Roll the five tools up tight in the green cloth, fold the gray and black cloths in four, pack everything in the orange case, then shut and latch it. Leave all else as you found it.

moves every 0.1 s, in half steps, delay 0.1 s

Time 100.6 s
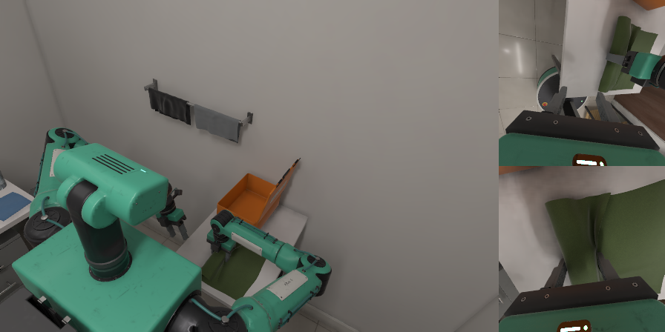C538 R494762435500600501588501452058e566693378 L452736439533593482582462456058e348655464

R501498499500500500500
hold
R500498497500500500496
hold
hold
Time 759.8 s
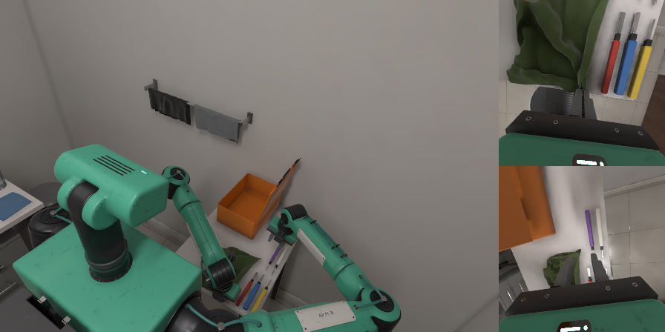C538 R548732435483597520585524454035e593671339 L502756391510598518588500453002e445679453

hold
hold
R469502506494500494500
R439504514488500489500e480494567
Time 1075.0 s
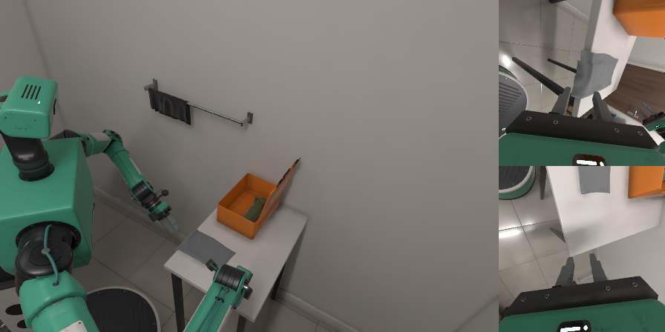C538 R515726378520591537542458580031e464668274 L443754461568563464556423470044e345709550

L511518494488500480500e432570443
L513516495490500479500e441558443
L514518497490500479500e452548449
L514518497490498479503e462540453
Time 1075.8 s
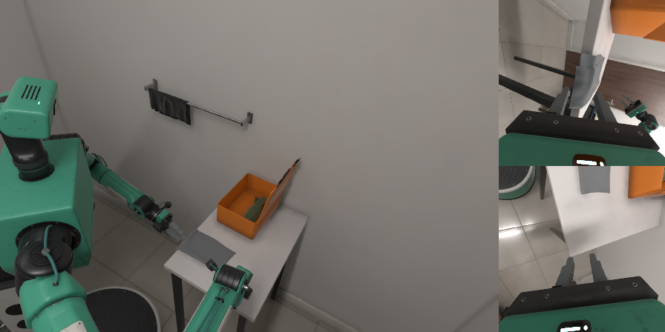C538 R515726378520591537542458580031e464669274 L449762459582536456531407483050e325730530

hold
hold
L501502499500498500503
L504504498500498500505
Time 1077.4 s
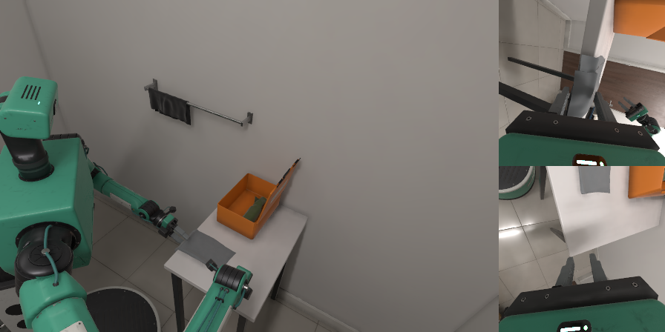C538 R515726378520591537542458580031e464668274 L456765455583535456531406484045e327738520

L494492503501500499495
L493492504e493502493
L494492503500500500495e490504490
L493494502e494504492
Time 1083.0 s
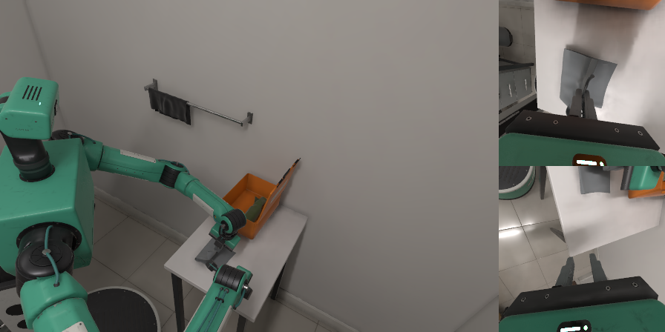C538 R515726378520591537542458580031e464669274 L491748436474596514584530455003e436700490

L501500499501500501500e505492489
hold
hold
hold
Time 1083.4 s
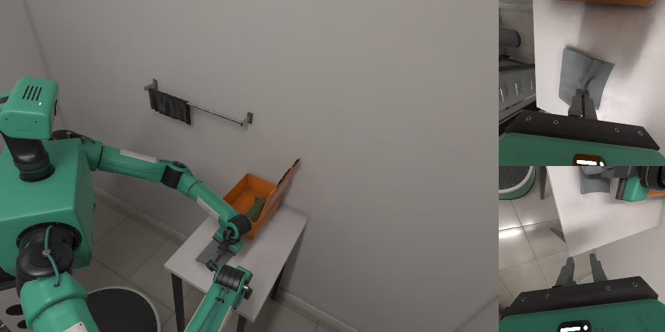C538 R514726378520591537542458580031e464669274 L493749435470594517583534456003e438697486

hold
hold
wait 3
L499500501
L504508498503500506500e511486477
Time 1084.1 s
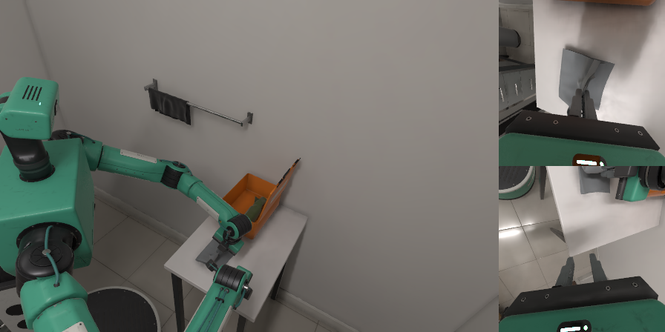C538 R515726378520591537542458580031e464669274 L493749435470594516583534455003e438697486

L511518494506500511500e520470459
L514520491507498513500e521470446
L517520491506498511500e518476440
L513516495504500510500e513484443
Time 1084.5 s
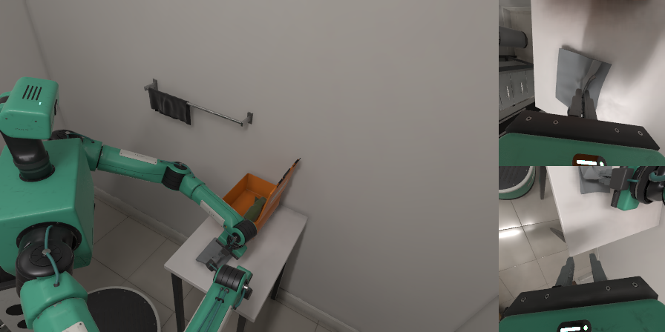C538 R515726378520591537543458580031e464668274 L495753433464591520580541457003e442693479

L507512498504500507500
L506512497504500507500
L504512496504500507500
hold
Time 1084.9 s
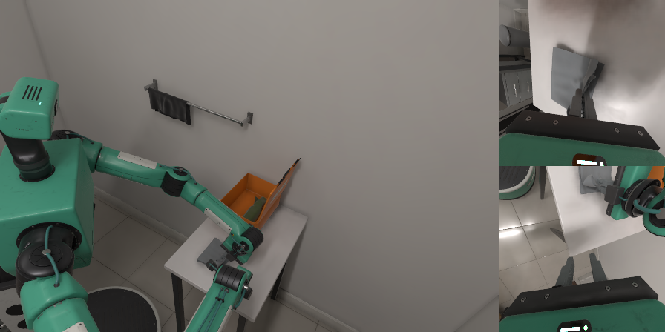C538 R515726378520591537542458580031e464668274 L498757432457587522577549459003e444691468

L499500501
hold
hold
hold
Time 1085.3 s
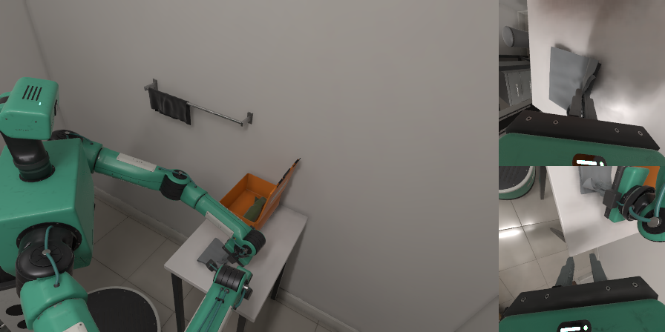C538 R515726378520591537542458580031e464668274 L498758432456586523576550460003e444691465

hold
L494496500
hold
hold
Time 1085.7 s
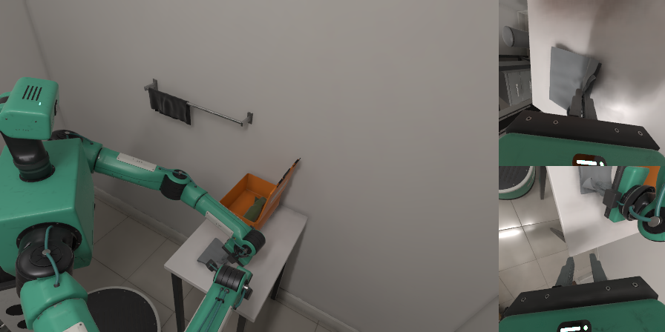C538 R515726378520591537542458580031e464668274 L498758432456587523577550460003e444691465

hold
L496496502499502499510
L496496502498502496508
L496496502498500496500
L496496502498500496505
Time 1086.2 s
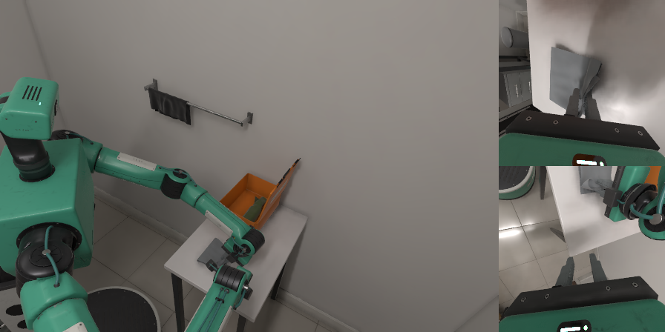C538 R515726378520591537542458580031e464668274 L498758432457587523577549459011e444691467

L494496503497500494500
L496494502497500494500
L503496497493500490500
L513498493490500485500
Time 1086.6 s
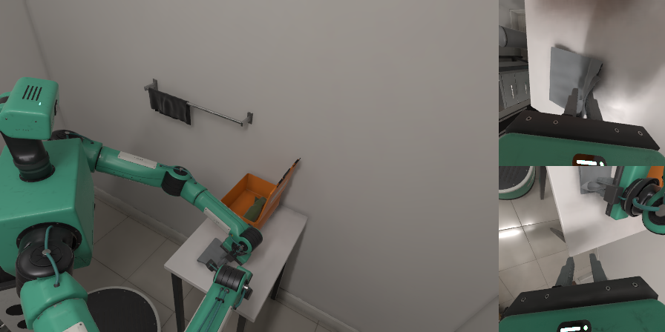C538 R515726378520591537542458580031e464668274 L498757432460589522579545458016e443691471

L514500491488500480500
L514500491490500479500
L515500493490500479500
L514496491488500480500
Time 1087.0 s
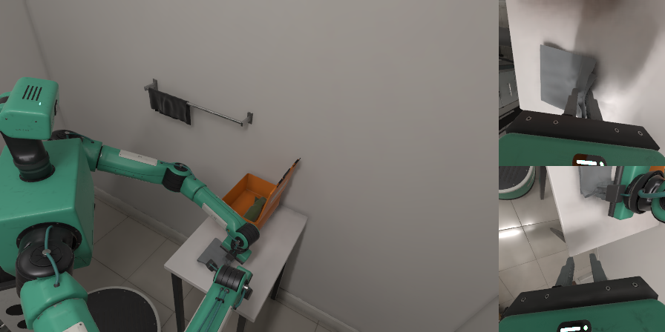C538 R515726378520591537542458580031e464668274 L501757430473595515584531455016e442692478

L504482493490500485500
L496466496493500487500
L493458496493500487500
L490460496493500487495
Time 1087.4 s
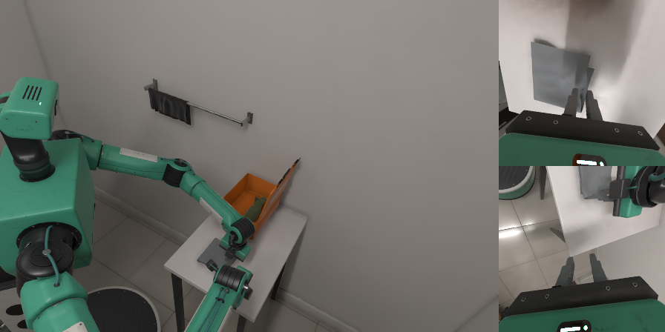C538 R515726378520591537542458580031e464668274 L503754428485599508587516453016e441691485

L473470502496500490500
L455482507496500493497
L446488510496500493500
L446488510494500492497
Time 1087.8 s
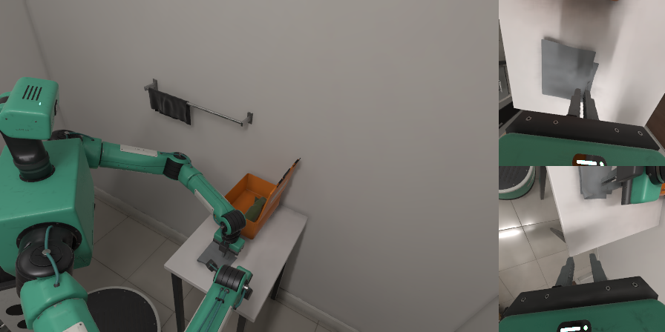C538 R515726378520591537542458580031e464668274 L498747428494600504588507453007e438691495

L445488508496500493500
L448488508496500496500e477516536
L468492505497500497500
hold
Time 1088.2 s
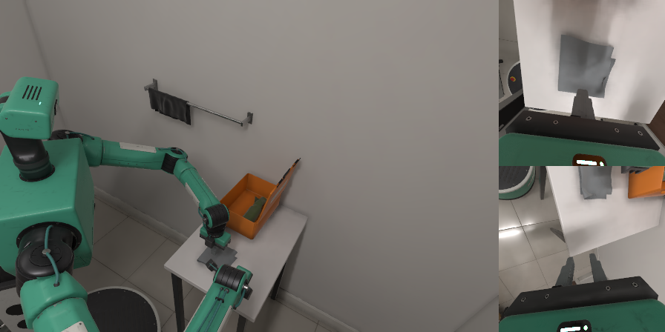C538 R515726378520591537542458580031e464668274 L487745430500600500588501453000e433693505

hold
hold
hold
hold
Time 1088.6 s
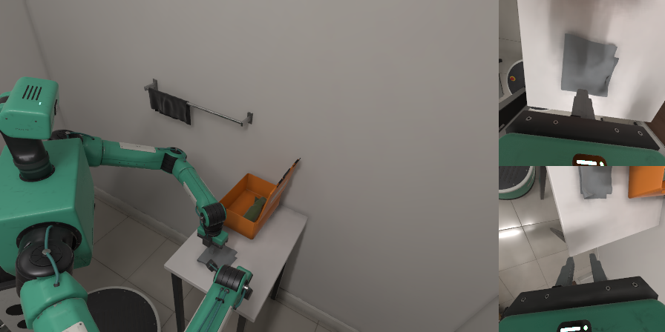C538 R515726378520591537542458580031e464668274 L486745430500600500588500453000e432694506

L497498503
hold
L499498501
hold
L499498501
hold
L499506510
L499520524
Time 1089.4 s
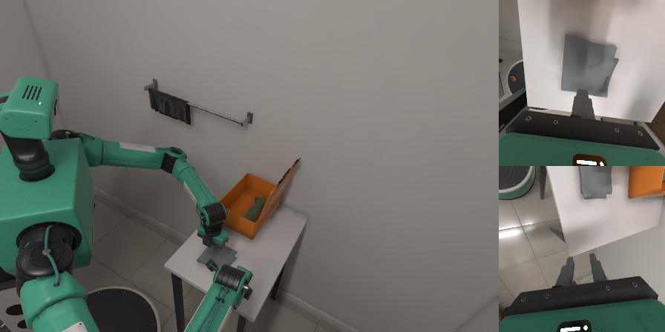C538 R515726378520591537542458580031e464668274 L486745430500600500588500453000e432694506

L501530534
L501532537
L501532528
L500530517
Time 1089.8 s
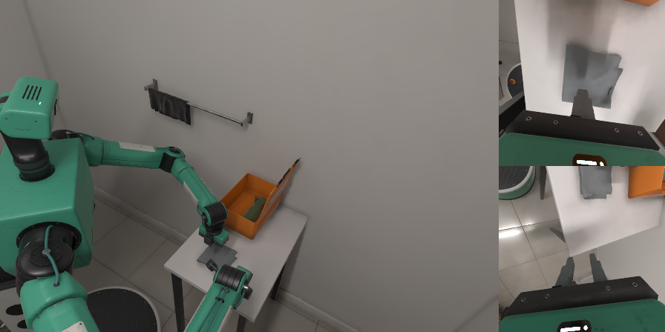C538 R515726378520591537542458580031e464668274 L486751437500600500588500453000e429696510

L499528510
L499526510
L499520507
hold
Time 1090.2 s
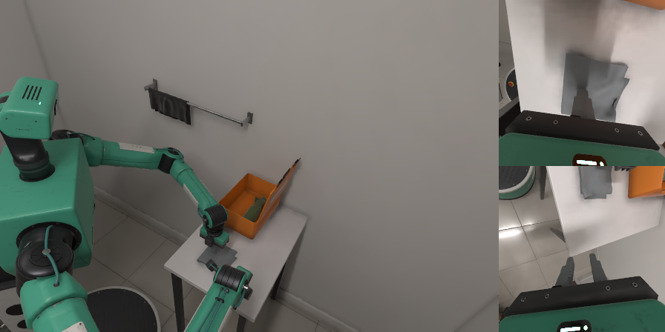C538 R515726378520591537542458580031e464668274 L487758440500600500588500453000e427698511

L499500501
hold
hold
L499500501
L499502501499498499500
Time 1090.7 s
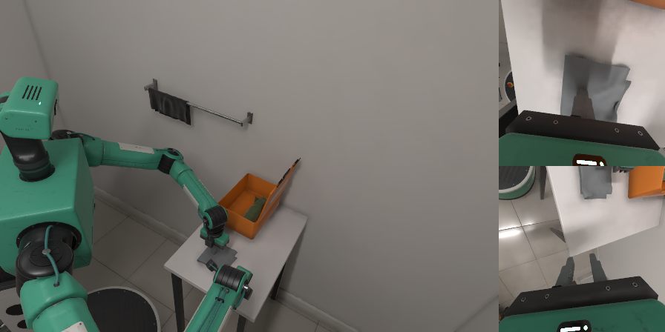C538 R515726378520591537542458580031e464668274 L487759440500600500588500453000e427699511

L497504500
L497506500
L499506501
L499506501
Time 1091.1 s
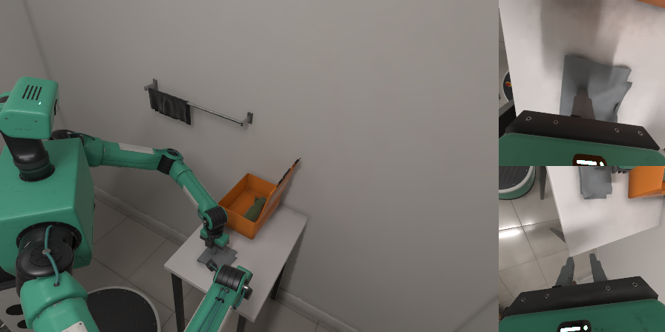C538 R515726378520591537542458580031e464668274 L487760440500600500588500453000e427700511

L497506500
L497506500
L497498500
hold
